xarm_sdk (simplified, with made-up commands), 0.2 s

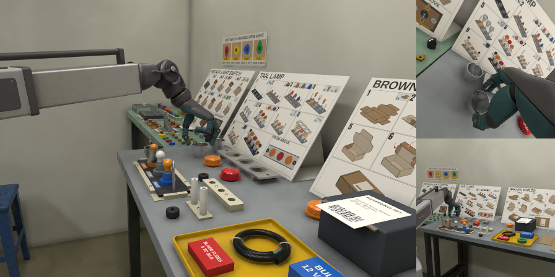R 706 479 53, 1 1 -100, 99 12 1, 58, tips 15 11 122, 24 84 123, 6 84 123, -9 31 79, -18 33 70. Base. Camera 638 -459 282, 10 97 -23, 100 -9 3
arm.set_servo_cartesian([706.4, 479.1, 53.3, 179.6, -0.4, 97.0])
arm.set_gripper_position(531)
arm.move_thumb(14.6, 10.6, 122.3)
arm.move_index(23.8, 83.6, 123.0)
arm.move_middle(6.2, 83.8, 123.0)
arm.move_ring(-8.5, 31.3, 78.6)
arm.move_little(-18.2, 32.5, 70.3)
base.move(0.0, 0.0, 0.0)

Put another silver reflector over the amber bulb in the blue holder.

arm.set_servo_cartesian([706.7, 479.4, 43.9, 179.6, -0.4, 97.0])
arm.set_gripper_position(472)
arm.move_thumb(14.5, 11.9, 122.3)
arm.move_index(23.8, 78.6, 123.0)
arm.move_middle(6.2, 78.8, 123.0)
arm.move_ring(-8.5, 31.2, 78.3)
arm.move_little(-18.0, 32.4, 70.2)
base.move(-0.2, 0.1, 0.0)
